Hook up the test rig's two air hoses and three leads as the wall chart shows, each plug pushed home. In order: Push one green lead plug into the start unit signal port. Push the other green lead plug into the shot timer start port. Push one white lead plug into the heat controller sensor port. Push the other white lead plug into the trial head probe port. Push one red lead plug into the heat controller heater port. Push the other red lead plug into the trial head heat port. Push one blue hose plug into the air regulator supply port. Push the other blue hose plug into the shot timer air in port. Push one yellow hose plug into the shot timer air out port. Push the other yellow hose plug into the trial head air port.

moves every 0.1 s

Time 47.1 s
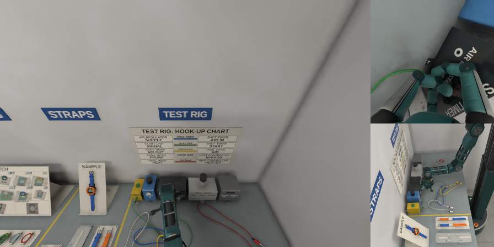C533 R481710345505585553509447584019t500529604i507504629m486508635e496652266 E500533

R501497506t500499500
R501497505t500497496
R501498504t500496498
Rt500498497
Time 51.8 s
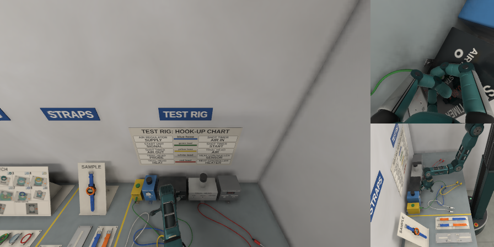C533 R481711345505584554509446584015t500525601i505503628m486508636e496652265 E500533

Rt500496499i493496494m512493492
Rt500501499i516509511m490505497
Rt500506500i518510513m485508504
Rt500507504i518510512m480512509
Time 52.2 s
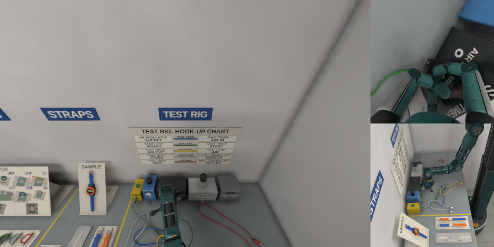C533 R481711345505584554509446584023t500524599i511506634m480511635e496652265 E500533

R500499503t500507507i520512510m494503507
Rt500503507i519511509m503498505
Rt500501506m507496504
Rt500498499i512507507
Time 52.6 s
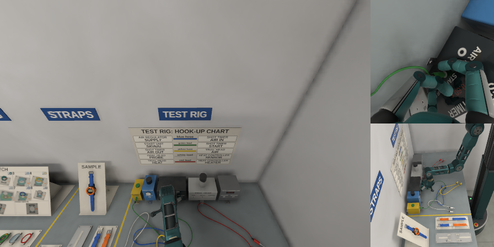C533 R481711345504584554509446584038t500530606i520511641m474515645e496652265 E500533

Rt500495499i508505506
Rt500493502i504502506m502499500
Rt500494500i501501506
Rt500496496i501500505
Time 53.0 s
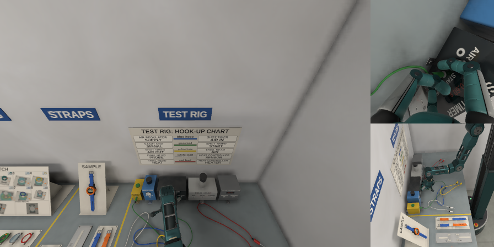C533 R481710345504584554508446583033t500525606i519511644m476514647e496652265 E500533

Rt500500492i503502506
Rt500504496i509505506
Rt500506503i515509507
R501495502502500499500t500505507i520512505
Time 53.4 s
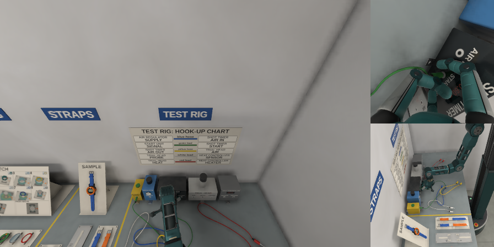C533 R481710345504584554508446583033t500527601i518510648m477513647e496652265 E500533

R500487497506499499500i518511503
R499480488510497499500i514508499
R499476477512495499500i509505496
R500478469512495499500i498499496m501500501
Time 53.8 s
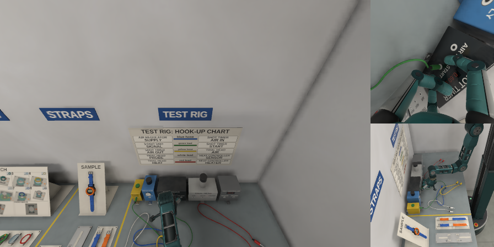C533 R481703339502577564504436577046t500529606i533519649m477513647e499655252 E500533

R501481470511496499500i490494500m502499503
R501488480507497499500i490494504m502499504
Ri490494503m502499504
R499499500i494497503
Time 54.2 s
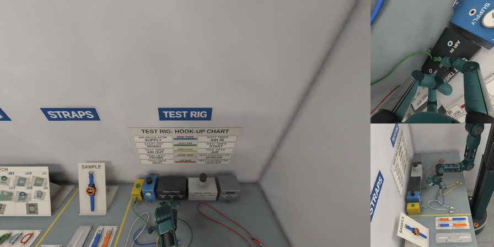C533 R481698331500570572500428570039t500529606i525515650m478513650e502656241 E500533

Rm501499502
Rt500496505i498499498m501499498
Rt500472523i498499485m501499485
Rt500453528i499499485
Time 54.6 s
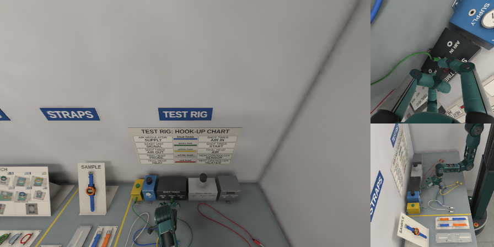C533 R481698331500570572500428570028t500523614i519511648m481511648e502656241 E500533

Rt500458522
Rt500472511
Rt500488503
hold
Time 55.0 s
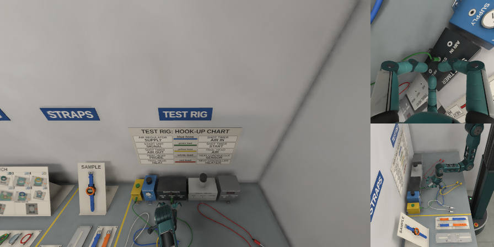C533 R481698331500570572500428570027t500479637i519511637m480511637e502656240 E500533

Rt500498502
Rt500511511
Rt500516505
Rt500525492
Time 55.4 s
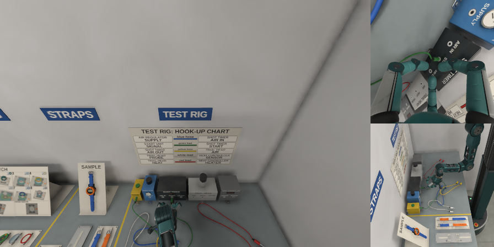C533 R481698331500570572500428570023t500486645i520511637m480511637e502656241 E500533

Rt500530479
Rt500527477
Rt500523476
Rt500516480
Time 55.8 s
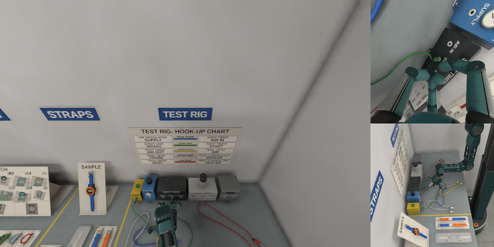C533 R481698331500570572500428570027t500520619i520511637m480511637e502656241 E500533

Rt500510487
hold
hold
R501506510496500500500
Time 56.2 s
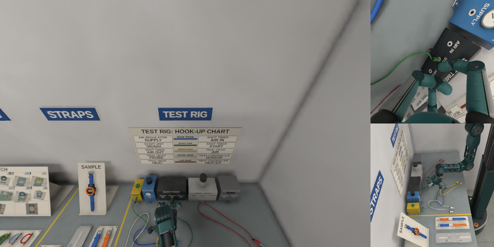C533 R481698331500570572500428570033t500529607i520511637m480511637e502656241 E500533

R501511519491500500500
R501515524487500500500
R501518522487500500500
R501519516489500500500
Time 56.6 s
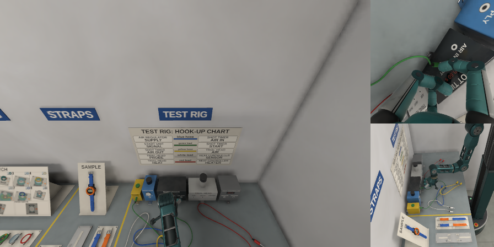C533 R481703338500578562500438578033t500530606i520511637m480511637e498654255 E500533

R501517509492500500500
R500510503
hold
hold
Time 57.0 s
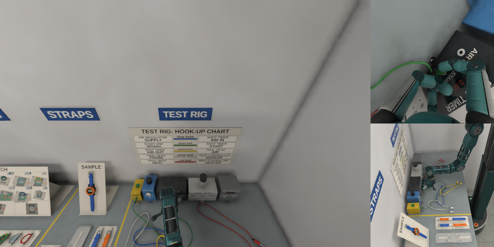C533 R481709341500584555500445584033t500530606i520511637m480511637e497653261 E500533

R500500500
Ri490494503m510494503
hold
Ri485491492m515491492
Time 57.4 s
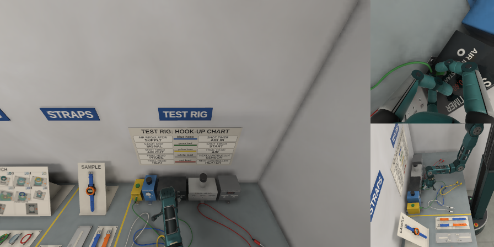C533 R481709341500584555500445584023t500530606i513507640m487507640e497653260 E500533

Ri483490486m517490486
Ri483490485m517490485
Ri484490484m516490484
hold
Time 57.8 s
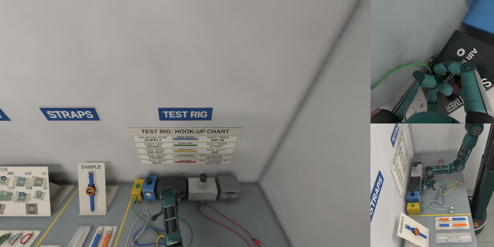C533 R481709341500584555500445584020t500530606i511506637m489506636e497653260 E500533

hold
hold
Ri484491486m516491486
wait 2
R500500505
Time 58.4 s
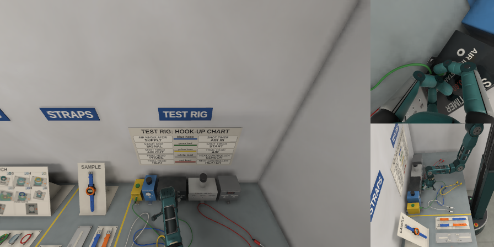C533 R481709341500584555500445584020t500530607i511506636m489506636e497653260 E500533

R500501511
R500499514
R499498515
R500499515
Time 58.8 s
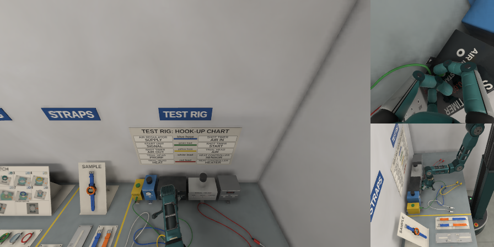C533 R481709345500584554499446584020t500530606i511506634m489506634e496652265 E500533

R501499515
R500499513
R499498512
R500499512
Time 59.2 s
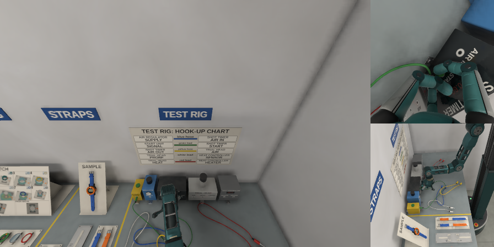C533 R481710345500584554499446584019t500530607i511506634m489506634e496652266 E500533

hold
hold
hold
hold
R500498509
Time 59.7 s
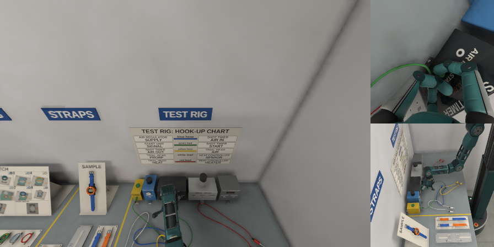C533 R481710345500584554499446584019t500530606i511506634m489506633e496652266 E500533

R500498505
R500498503
R500498501
hold
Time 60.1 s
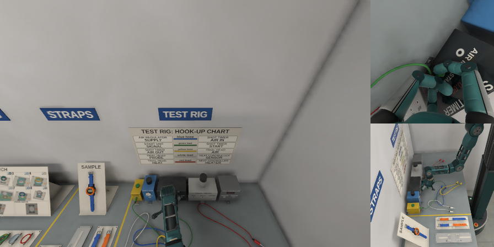C533 R481709344500584555499445584020t500530606i511506634m489506634e497652263 E500533

hold
hold
Ri513507502m487507502
Rt500500499i520511510m480511510
Ri520512510m480511510
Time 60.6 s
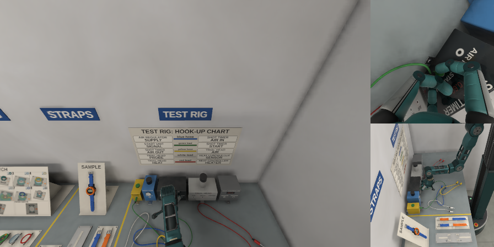C533 R481709344500584555500445584031t500530606i518510637m482510637e497652263 E500533

Ri506504507m494504507
Rt500500501i492495504m508495504
Ri490494503m510494503
Ri490494503m510494503
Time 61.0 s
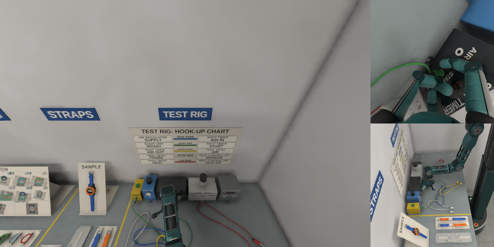C533 R481709344500584555500445584035t500530606i521512646m480512646e496652263 E500533

Ri495497504m507496503
Ri501501503m499501503
Ri504502501m495503502
Ri504502501m495503502
